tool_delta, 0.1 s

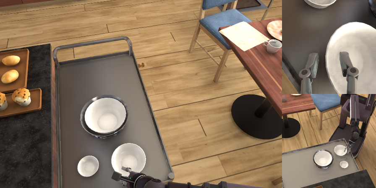R -65 856 257, -57 67 47, 30 -36 88, 32. Camera 1757, 0 80 60, 100 0 0

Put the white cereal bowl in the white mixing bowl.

R500500501500499501500
